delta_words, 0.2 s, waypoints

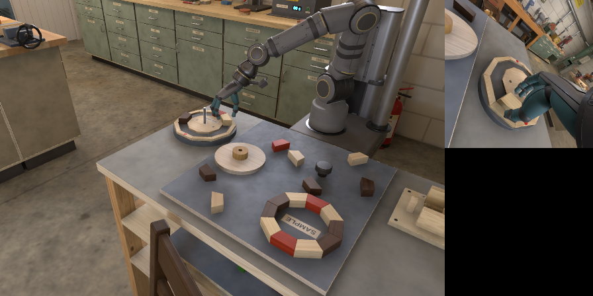R 18 486 944, -1 100 -3, -96 -2 -28, 41, tips 12 12 105, 18 66 106, 3 65 106. Base. Camera 535, 1 55 84, 100 -1 0

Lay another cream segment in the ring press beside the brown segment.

R right 67 up 21 near 69 tipaway 0 open 4t500499500i500502500m500503500 B501500500
